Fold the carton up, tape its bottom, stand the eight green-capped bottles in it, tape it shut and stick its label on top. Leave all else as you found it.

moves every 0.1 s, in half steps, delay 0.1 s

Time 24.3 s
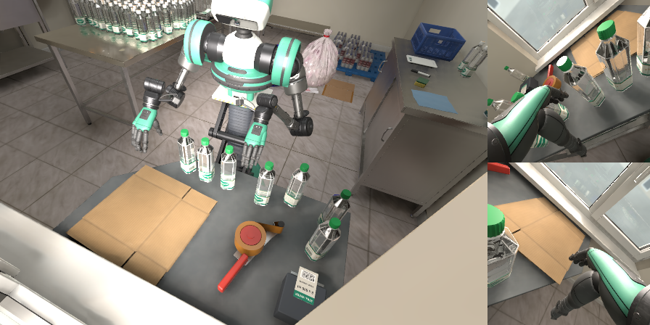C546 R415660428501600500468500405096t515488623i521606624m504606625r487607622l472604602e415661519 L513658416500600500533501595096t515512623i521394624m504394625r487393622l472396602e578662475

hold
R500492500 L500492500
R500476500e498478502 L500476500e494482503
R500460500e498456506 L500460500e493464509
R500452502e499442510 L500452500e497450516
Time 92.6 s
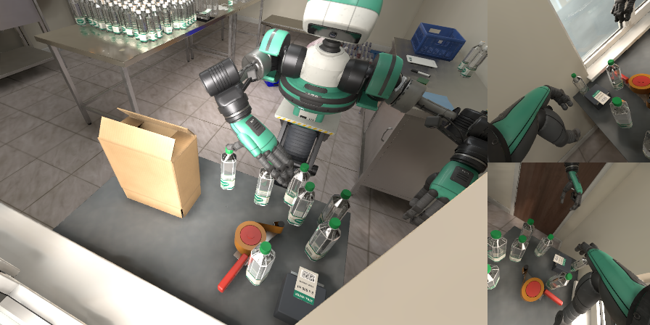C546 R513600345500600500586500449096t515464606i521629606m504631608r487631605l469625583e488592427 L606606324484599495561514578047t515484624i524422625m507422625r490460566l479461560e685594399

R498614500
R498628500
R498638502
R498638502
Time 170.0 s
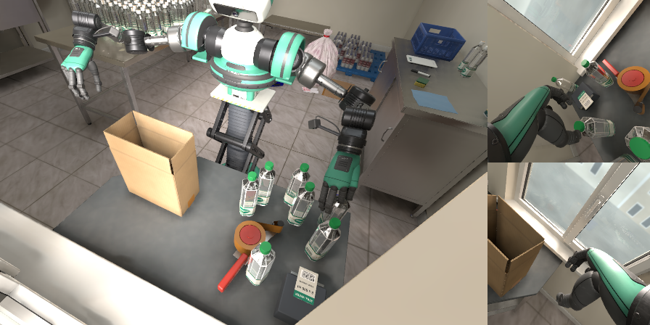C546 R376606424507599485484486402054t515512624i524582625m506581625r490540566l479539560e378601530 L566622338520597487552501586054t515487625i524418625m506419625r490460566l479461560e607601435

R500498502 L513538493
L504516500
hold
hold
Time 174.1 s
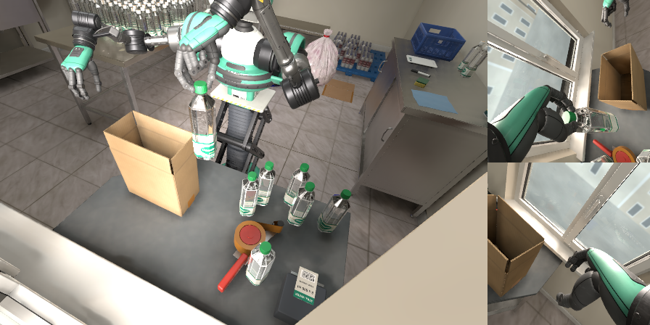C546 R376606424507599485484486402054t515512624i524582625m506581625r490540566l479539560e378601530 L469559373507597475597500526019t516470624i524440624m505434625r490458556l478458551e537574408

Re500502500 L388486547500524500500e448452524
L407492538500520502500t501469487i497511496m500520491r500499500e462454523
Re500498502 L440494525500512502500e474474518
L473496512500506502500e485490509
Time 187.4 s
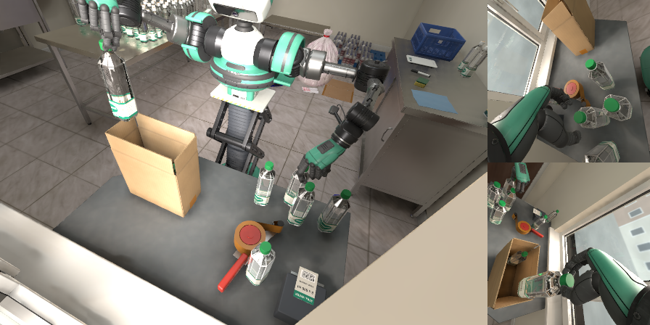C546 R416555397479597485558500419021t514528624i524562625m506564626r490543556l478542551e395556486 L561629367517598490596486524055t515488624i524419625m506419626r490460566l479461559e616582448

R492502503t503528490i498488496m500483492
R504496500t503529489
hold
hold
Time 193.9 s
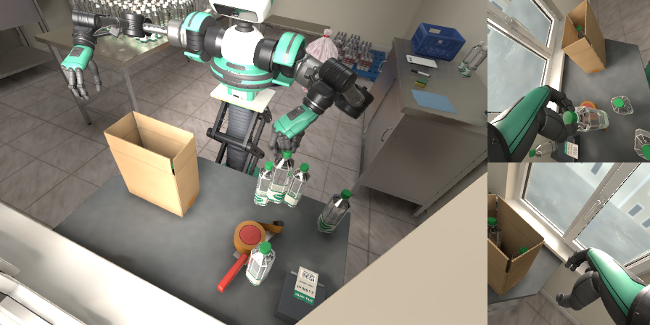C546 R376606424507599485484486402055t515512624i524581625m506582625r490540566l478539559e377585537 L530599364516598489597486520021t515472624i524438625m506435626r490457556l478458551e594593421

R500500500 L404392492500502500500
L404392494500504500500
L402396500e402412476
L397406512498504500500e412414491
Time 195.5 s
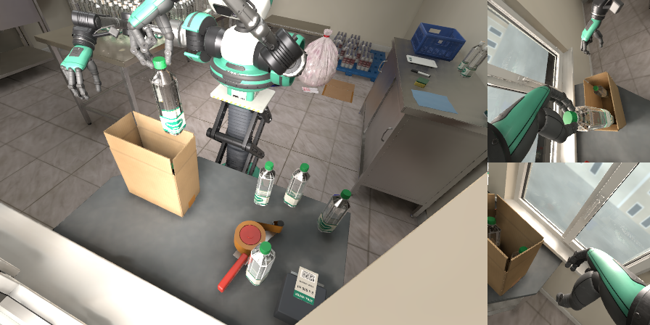C546 R376606424507599485484486402055t515512624i524581625m506582625r490540566l478539559e377585537 L448557387515598488598486510021t515472624i524438625m507434626r490457556l478458551e526557417

hold
hold
hold
L506522504498500502500
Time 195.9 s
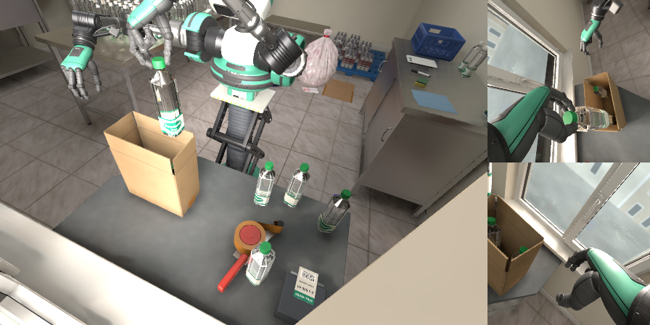C546 R376606424506599485484486402055t515512624i524581625m506582625r490540566l478539559e377585537 L448557387515598488599486509021t515472624i524438625m507434626r490457556l478458551e526557417

L513548507498500504500
L520566506498500506500
L522564506498500506500
L519564510
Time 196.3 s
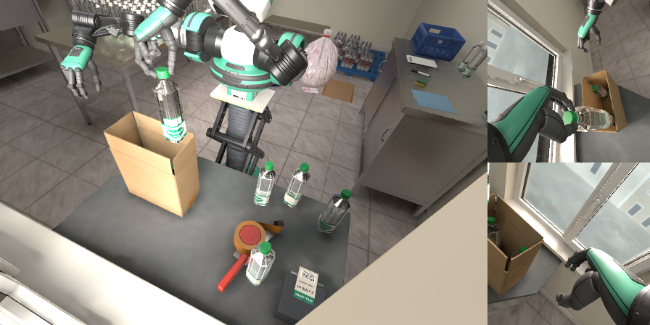C546 R376606424507599485484486402055t515512624i524581625m506582625r490540566l478539559e377585537 L450565388513598486599488509021t515472624i524438625m507434626r490457556l478458551e532565412

L519564512
L517564513e539542485
Re502492502 L517568511e541540487
L511576507
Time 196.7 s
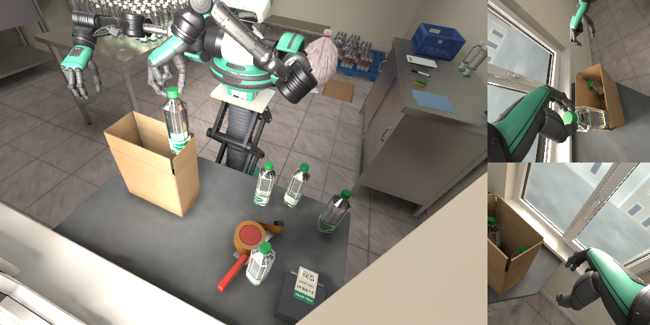C546 R376606424507599485484486402055t515512624i524581625m506582625r490540566l478539559e377585537 L454580390512598485599490510021t515472624i524438625m507434626r490457556l478458551e543577407

L508582505
L504590504
L502590502
L500590500
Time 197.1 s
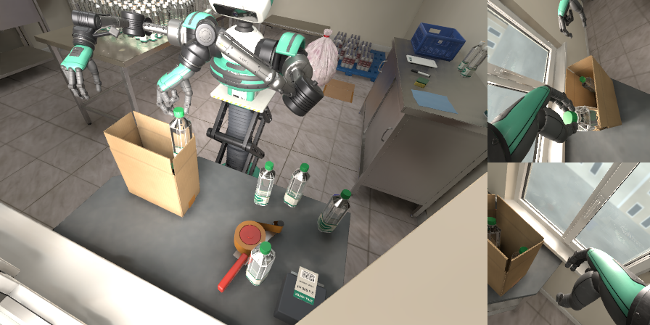C546 R376606424507599485484486402055t515512624i524581625m506582625r490540566l478539559e377584537 L455595390511598485599490510021t515472624i524438625m507434626r490457556l478458551e547585406

L502590502
L502590502500500498500e520538504
L502590502e518534503
L500590502
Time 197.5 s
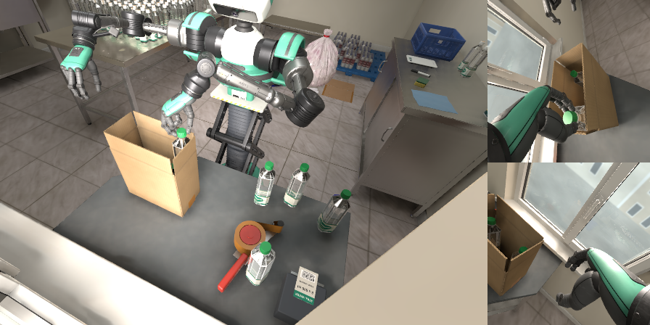C546 R376606424507599485484486402055t515512624i524581625m506582625r490540566l478539559e377584537 L455614390511598485599490510021t515472624i524438625m507434626r490457556l478458551e552594406

L502590502498500498500
L502572502
L504554502
L504538502
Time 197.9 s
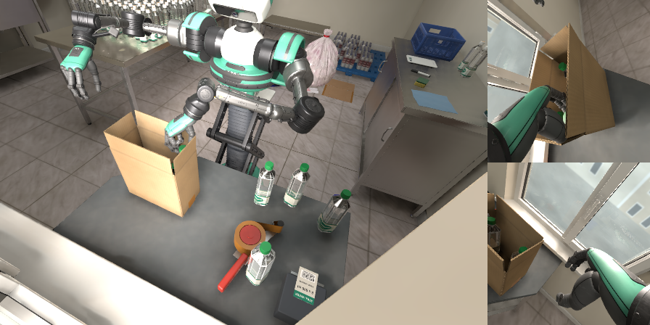C546 R376606424507599485484486402055t515512624i524581625m506582625r490540566l478539559e377584537 L455632390513598485599489509021t515472624i524438625m507434626r490457556l478458551e554601407

L504530502
L504516500
L504506500
hold
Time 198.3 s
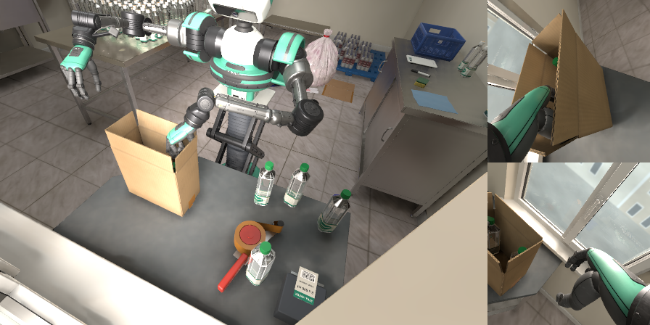C546 R376606424507599485484486402055t515512624i524581625m506582625r490540566l478539559e377584537 L455638391513598485599488509021t515472624i524438625m507434626r490457556l478458551e555604408

hold
L504502500t500485496i499507498m499510496
Lt500501500i500501500m500501500
Li500499500m500499500
Lt500501500i500498500m501498500
Lt500502500i500498500m500498500
Lt500503500i500498500m500498500
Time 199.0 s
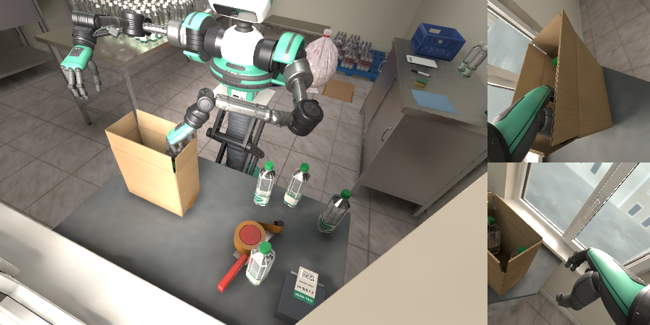C546 R376606424507599485484486402055t515512624i524581625m506582625r490540566l478539559e377584537 L455638391513598485599489509024t516473624i525436625m506432626r490457556l478458551e555604408

Lt500510500i500491500m500493499r500502504l501502502
Lt499517500i499484500m500486499r500501503l500501503
Lt499522500i499484500m500488499r500502507l501502506
Lt499521499i499492500m500493500r500500504l500500504
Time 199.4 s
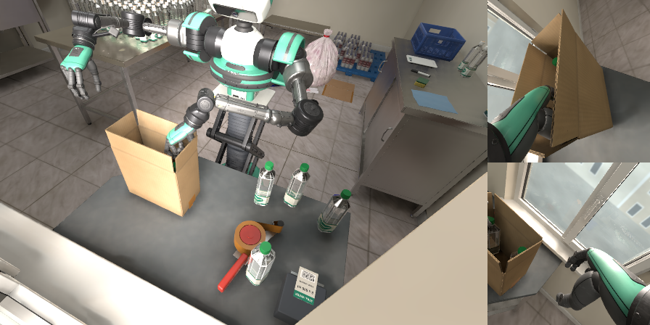C546 R376606424507599485484486402055t515512624i524581625m506582625r490540566l478539559e377584537 L454638391513598485599489509036t516476624i525427625m507425626r490458558l478460553e555604408

Lt498516499m500499500r500500504l500500502
Lt497512499r500500502l500500502
Lt497509499r500500502
Lt497506499r500500502
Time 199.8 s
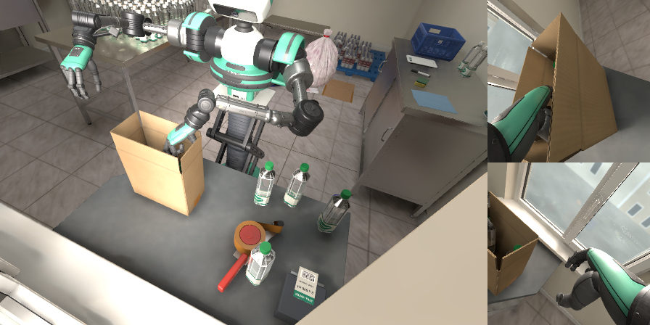C546 R376606424507599485484486402055t515512624i524581625m506582625r490540566l478539559e377584537 L455639391512598485599489509059t516493624i524419625m507418625r490459564l478460558e555605408

R521498494500496500500 L502496498t497505499l501500501
R552498480500490500500 L500494498t497504499r500501501
R589500463502484500500 L495478494t497503500
R614500453502478498500 L489456489t497501500r500501501l500501501
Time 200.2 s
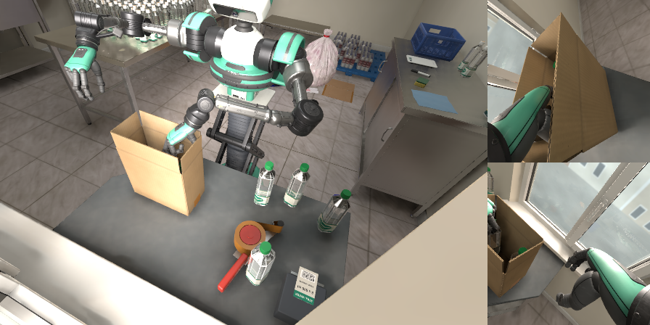C546 R382606422507599485488486402055t515512624i524581625m506582625r490540566l478539559e377584536 L454638391512598485599489510061t515494624i524419625m507418625r490459565l479460559e555605408

R627500448502476498500 L481432484t498498500
R629500446500474498500 L473416484t501494500
R629502446500474498500 L475400484t502494501e460446493
R629502446500474498500 L487390491t502495501
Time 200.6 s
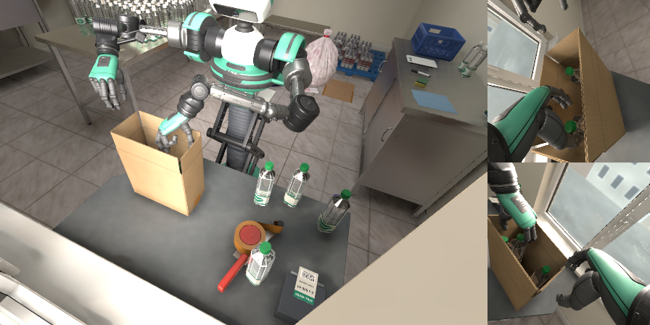C546 R407606412510599488505488401055t515512624i524581625m506582625r490540566l478539559e376583522 L450624387512598485599489510059t513492624i524419625m507418625r490460566l478461560e549600407

R629500448500476498500e515490411 L519400490502492502500
R631500449500476496500e524488406 L562426479503482508500
R631498447500474498500e530488406 L597456464503472512500
R631500447502474498500e540492399 L618482458505468514500
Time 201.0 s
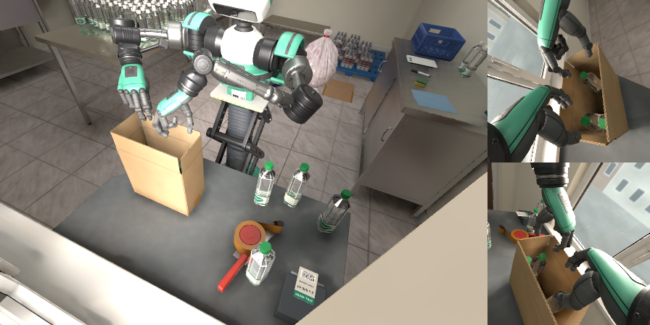C546 R432606402514599491522488403055t515512624i524581625m506582625r490540566l478539559e379581504 L456607384510599487598492517055t515488625i524419625m507418625r490460566l478461560e549591406

R631500447500474498500e548492402 L624496454505464514500
R629502446500476498500 L626500454505464514500
R629502448500476498500 L624498456505464514500
R629502450500476498500 L624500458505464514500
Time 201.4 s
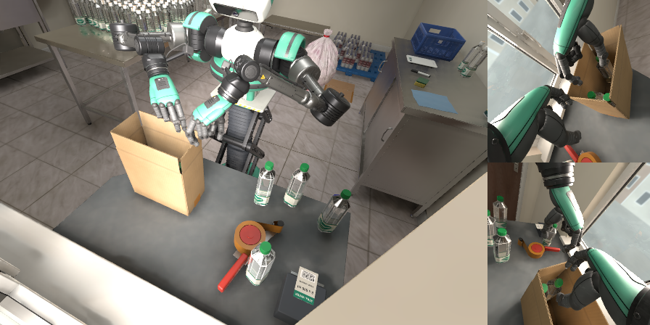C546 R458607391516599495538489408055t515512624i524581625m506582625r490540566l478539559e389580484 L481606375502600491592501540055t515488625i524419625m507418625r490460566l478461560e572593410

R629502450500474496500e581500416 L624498456505464516500
R630506455500474496500e586500425 L626500454505464514500
R631514467500476496500 L624500454505464514500
R632526481500478496500 L622500456505464514500
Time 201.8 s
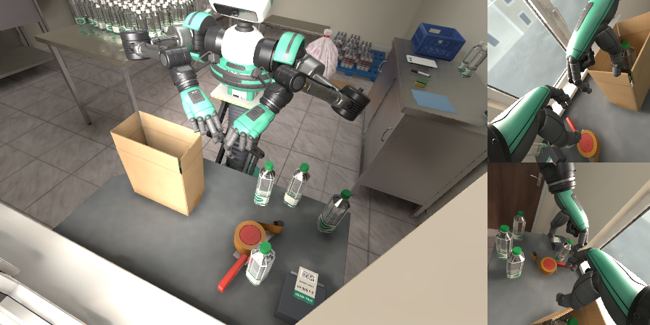C546 R485607382518598499554490416055t515512624i524581625m506582625r490540566l478539559e405580467 L505606366493600494578509562055t515488625i524419625m507418625r490460566l478461560e593594420

R631536499500478496500 L611498463505468514500
R627544513500480494500e569522468 L593498470503474512500
R624550524500482494500e564522473 L560498479501482506500
R622552526501482492500e564510477 L527498490
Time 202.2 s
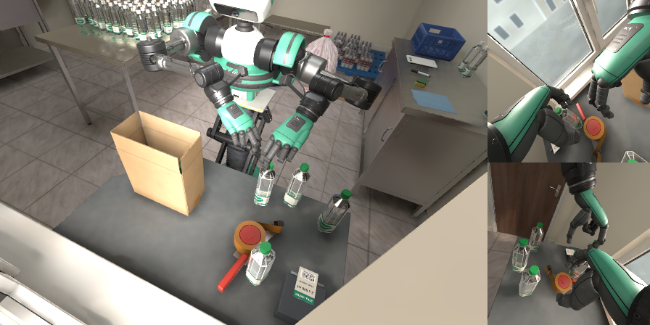C546 R511615382521598503565489425055t515512624i524581625m506582625r490540566l478539559e422583457 L526606359485599494563514577055t515488625i524419625m507418625r490460566l478461560e607591432

R600558524500484494500e556512483 L504500496500498500500
R561562513e535520491
R526554506498496498500e514524497
R508530503
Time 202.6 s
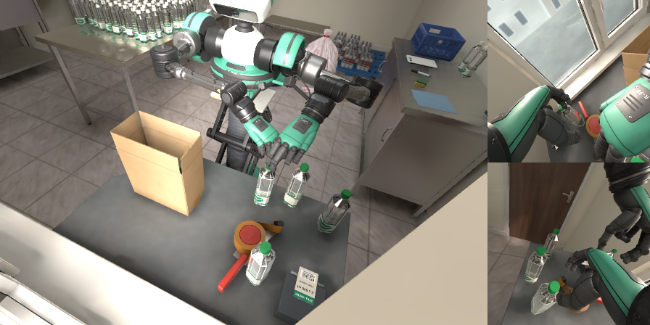C546 R528627387523597506571487431055t515512624i524581625m506582625r490540566l478539559e433586453 L527606358485599494561514578055t515488625i524419625m507418625r490460566l478461560e608590434

hold
L500500502
hold
hold
hold
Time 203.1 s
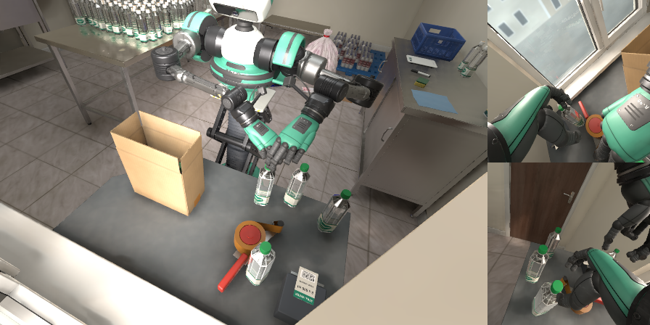C546 R529629387524597506572486432055t515512624i524581625m506582625r490540566l478539559e433588453 L527606358485599494561514578055t515488625i524419625m507418625r490460566l478461560e608590434

R498498500
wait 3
R502524502500498500500t500506500i500494500m500495500
R506548504500496500500t500511500i500489500m500489500
R507564507500494500500t500512500i500488500m500488500
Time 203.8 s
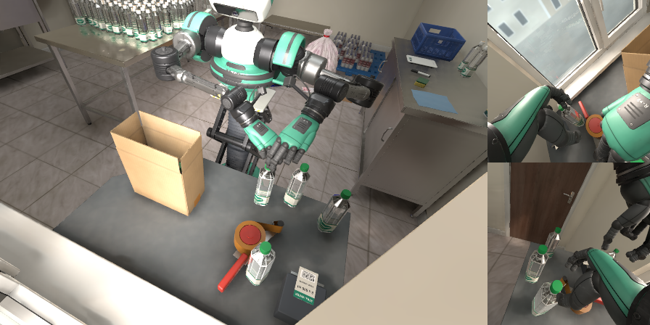C546 R529630387524597505572486432053t515513625i524580625m506581625r490540566l478539559e433589453 L527606358485599494561514578055t515488625i524419625m507418625r490460566l478461560e608590434

R507558507500494500500t500511500i500488500m500488500
R503538506t500510500i500489500m500488500
Rt500509500i500495500m500495500
Rt500500499i499500500m500499500
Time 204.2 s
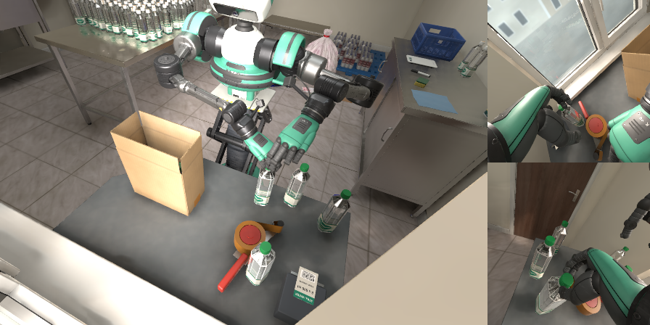C546 R530641388524597507574486435025t515526625i524565625m506566626r490540566l478539559e434595453 L527606358485599494561514578055t515488625i524419625m507418625r490460566l478461560e608590434

Rt501514496i498494498m500493497r500500499l501500499
Rt502527489i498486495m499486493r500500497l501500497
Rt504536484i498481493m499481491
R500500500r500500497
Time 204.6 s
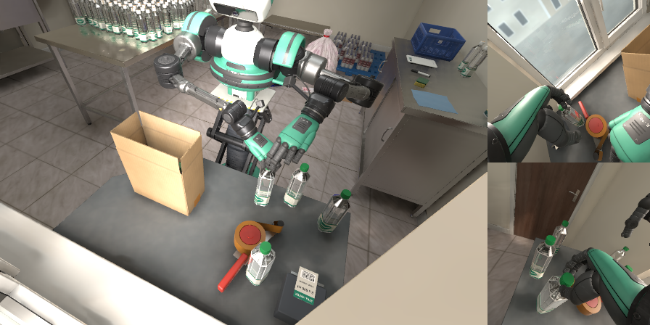C546 R530641388524597506574486435021t515529624i524564625m506566625r490540564l479539558e434595453 L527606358485599494561514578055t515488625i524419625m507418625r490460566l478461560e608590434

Ri497482493m499480491r500500497l501501497
hold
R500494502r500500497
R498468502r500500497l500500498
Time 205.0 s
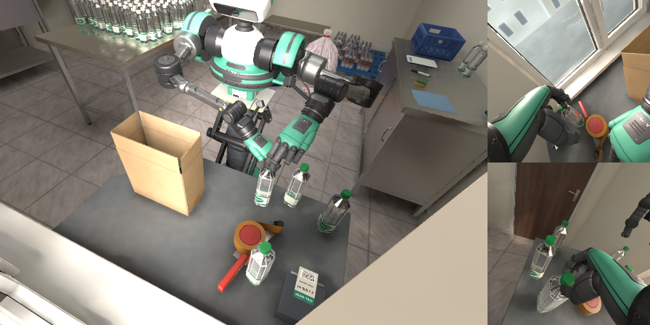C546 R530641388524597506574486435020t516530624i525563625m505566625r490540561l479540554e434595453 L527606358485599494561514578055t515488625i524419625m507418625r490460566l478461560e608590434

R492436499e490466499
R470402502500502498500e470450504
R448386504500504500500t503533486m501481492r500501498l500501498e455446510
R429378504500506500500e447448516
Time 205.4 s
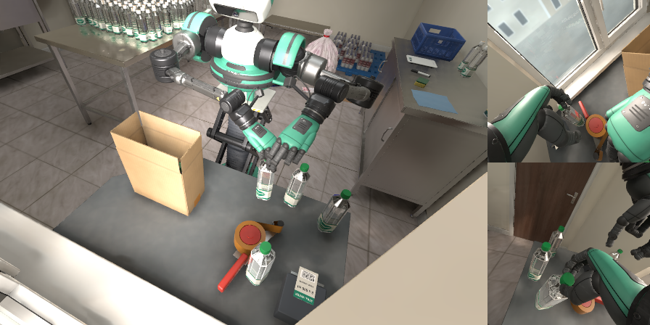C546 R525626388524597506573486433020t516529624i524563625m505565625r490540558l479540552e429588454 L528606358485599494561514578055t515488625i524419625m507418625r490460566l478461560e608590434

R425378506500504500500e450448520
R425380506500504500500t502532487i497484495m499482492r499501499l500501499e454450522
R427380504500504500500t502531487i497485495e460448525
R427384504502506500500t502530488m499483492r499502499
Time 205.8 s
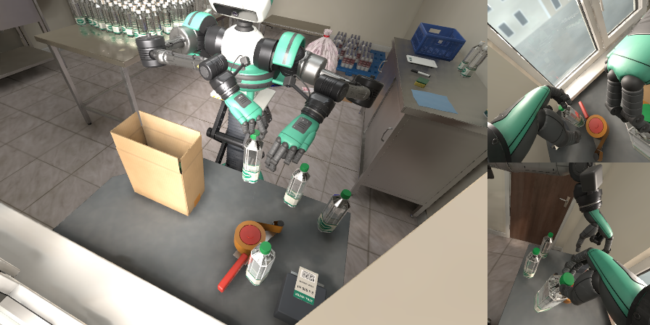C546 R510603389524597505571486431020t515529624i525563625m506565625r490541556l478541551e420577458 L527606358485599494561514578055t515488625i524419625m507418625r490460566l478461560e608589434

R425382504t502529489i496486495
R425382506500504500500t502528489i497487495m500484493
R423384506500504500500
R419388505500506500500t502528489e484452525
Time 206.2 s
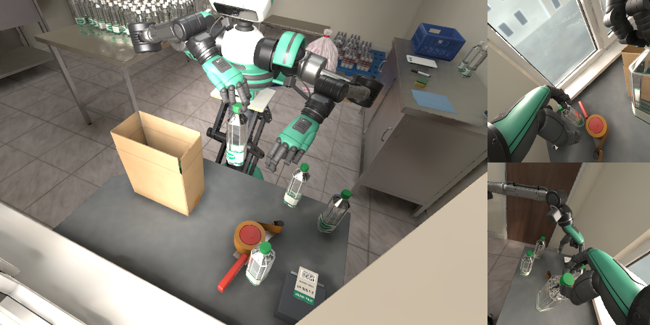C546 R497583389524597505569486429021t515528624i524563625m506565625r490543556l478542551e416571461 L527606358485599494561514578055t515488625i524419625m507418625r490460566l478461560e608589434

R411396507500506500500e482456527 Le502498500
R399414508500508500500e473470530
R385428507500508500500t503529488e469478530
R373454506500508500500e461492533
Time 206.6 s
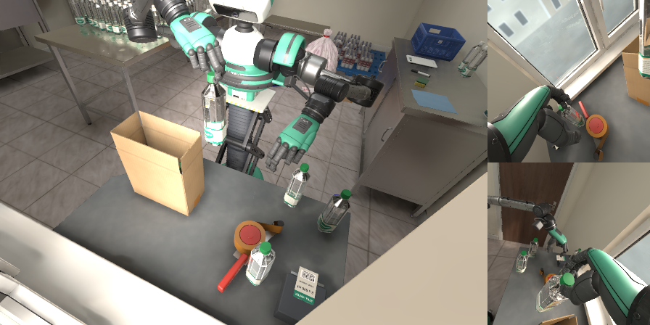C546 R479564390524597503565486426020t515528624i525562625m506565625r490543556l478542551e412563466 L527606358485599494561514578055t515488625i524419625m507418625r490460566l478461560e608589434

R369468507500508500500e459496535
R367478507502510500500t503531488i497486495m500483493e463500531
R371478507502510500500e469498530
R391482507500508500500e476500524
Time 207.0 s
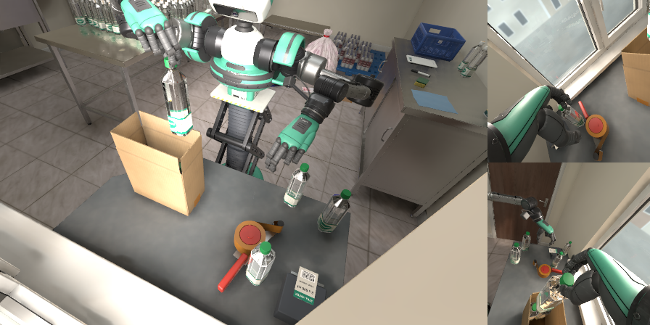C546 R450558391525597502560486421021t515528624i525562625m507565625r490543556l478542551e402562474 L527606358485599494561514578055t515488625i524419625m507418625r490460566l478461560e608589434

R415484505e486494519
R453490504500502502500e495496510
hold
R502496500t503530488
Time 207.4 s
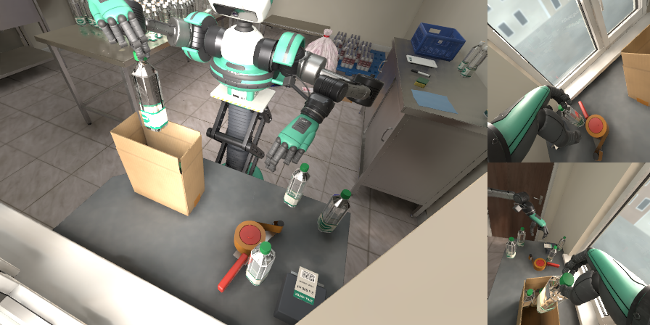C546 R438556392525597501558486420021t515528624i525563625m507565626r490543556l478542551e400562476 L527606358485599494561514578055t515488625i524419625m507418625r490460566l478461560e608589434

hold
hold
R509520509500502502500
R517546513500504502500t503529489i497487495m499484492
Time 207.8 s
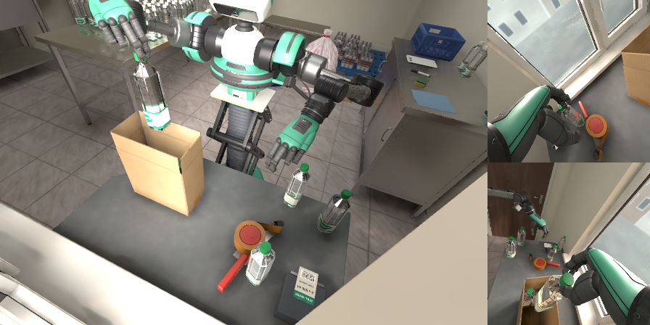C546 R439557392524597501558487420021t515528624i525562625m507565626r490543556l478542551e400562476 L527606358485599494561514578055t515488625i524419625m507418625r490460566l478461560e609589435

R521564516502504504500
R521562516
R519564518e470532526
R515566517500500502500t504531488i497486495m499483492
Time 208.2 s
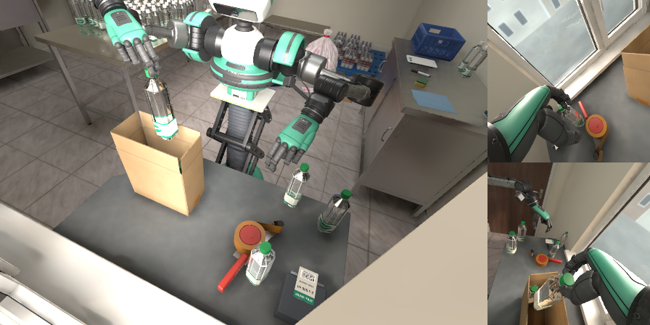C546 R442569394522598501557488419021t515528624i524562625m507565625r490543556l478542551e395568479 L527606358485599494561514578055t515488625i524419625m507418625r490460566l478461560e609589435

R509568515
R509570513500500500500
R505580508
R504588504
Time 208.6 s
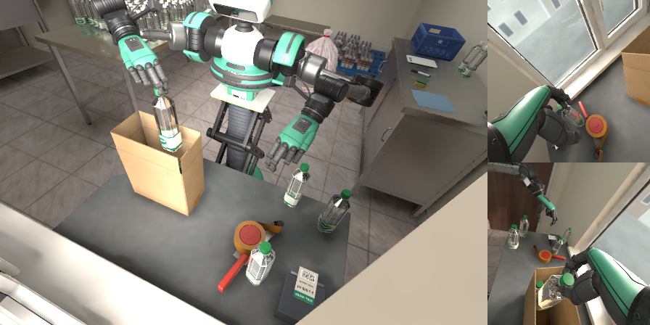C546 R444584397522598501557489418021t516528624i524562625m507565625r490543556l478542551e389575484 L527606358485599494561514578055t515488625i524419625m507418625r490460566l478461560e608589434

R500592502e482538523
R500592502
R500592502
R502592502
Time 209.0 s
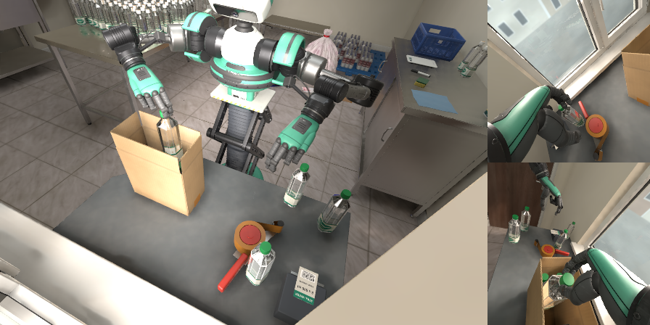C546 R445603397522598502557489418021t516528624i524562625m507565625r490543556l478542551e386584488 L527606358485599494561514578055t515488625i524419625m507418625r490460566l478461560e608589434

R500594500
R500594500e495534514
R500592500e497530512
R498584502
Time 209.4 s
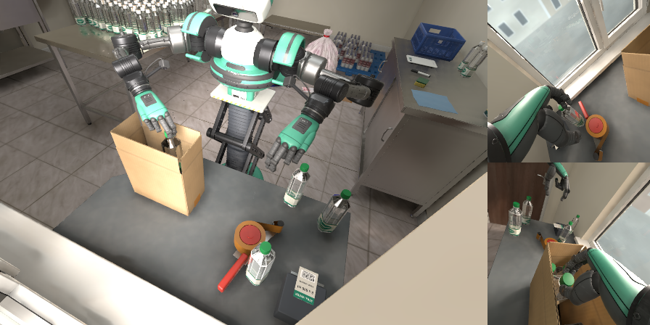C546 R445623397522598502557489419021t516528624i524562625m507565625r490543556l478542551e385592491 L527606358485599494561514578055t515488625i524419625m507418625r490460566l478461560e608589434

R500566502
R500546502
R500530500
R500524502
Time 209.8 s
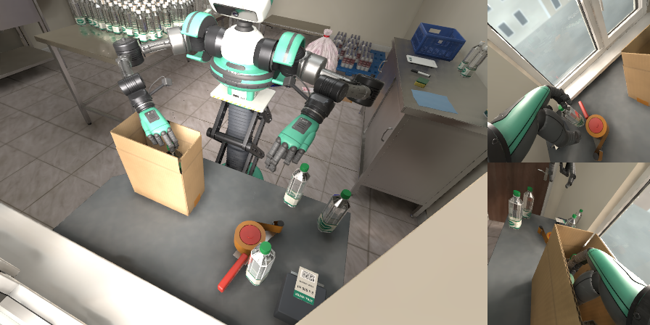C546 R445636398522597502557488419021t516528624i524562625m507565625r490543556l478542551e384597492 L527606358485599494561514578055t515488625i524419625m507418625r490460566l478461560e608589434

R500512500
hold
hold
R500496502
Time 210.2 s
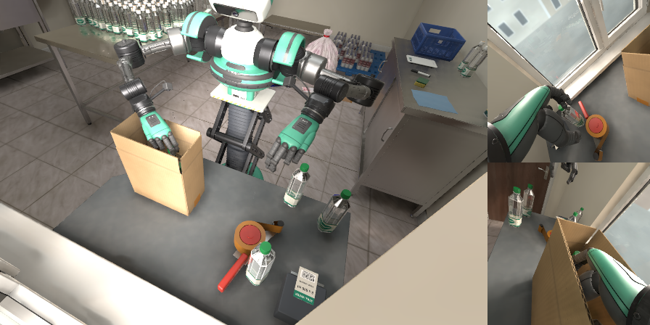C546 R445639398522597502557488419021t516528624i524562625m507565625r490543556l478542551e385599492 L527606358485599494561514578055t515488625i524419625m507418625r490460566l478461560e609589434

hold
hold
R502498502t503524492i498490497m499487495 L494510471499492494500
Rt501508498i499496499m500496498 L489522439495482486500
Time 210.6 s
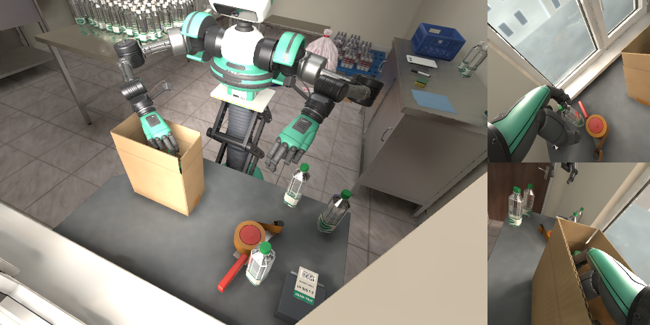C546 R445639398522597502557488419021t516528624i524562625m507565625r490543556l478542551e385599492 L527606358485599494561514578055t515488625i524419625m507418625r490460566l478461560e609589434

R500498500t500499500i500501500m500501500 L481536408492474479500
Rt500499500i500501500 L479542392490470475500
R498494498t500499500i500502500m500502500 L478546382490466473500
R496490498t500499500i500502500m500502500 L478546382488466473500
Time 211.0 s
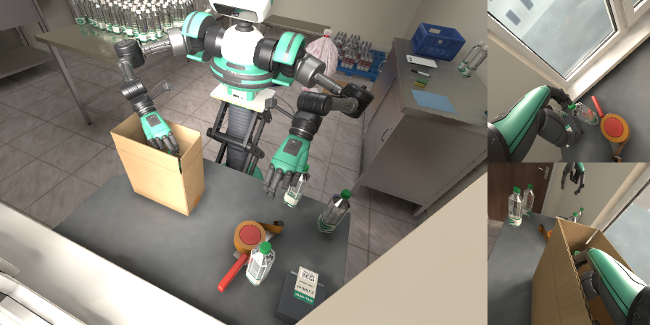C546 R445639398522597501557488419025t516525625i524564625m507567626r490543556l478542551e385599492 L524613339500599488548510587055t515488625i524419625m507418625r490460566l478461560e597593423

R493470493t500495500i500506500m500505500r500499501l500499501 L478546382486466473500
R489444487t499490500i500513500m500510500r500499502l501497503 L479548390486470473500
R486418481t499487500i499516500m500513500r500498506l500499504e503464482 L484554420490478481500
R484402481t500491500i499511500m500509500r500499504l500499503 L491558457493488489500
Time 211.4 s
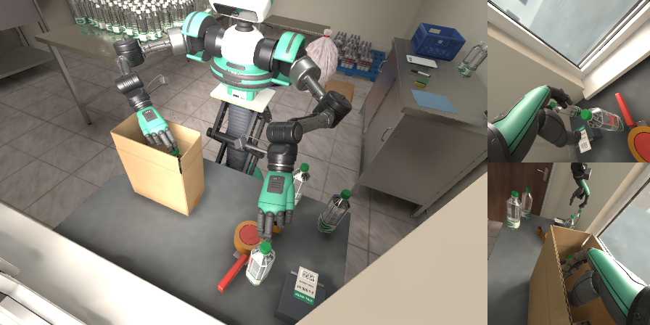C546 R443631396522597501557488419040t515519625i524574625m507574626r490542557l478540552e385597491 L521622316521597484530509595055t515488625i524419625m507418625r490460566l478461560e575596411

R489390489500502500500l501500506 L499540486
R490388501500504502500t500499500r500498503l501499504 L502516498
R460412523500514502500r500498503l501500504
R422444542498526504500r500499503e469472564
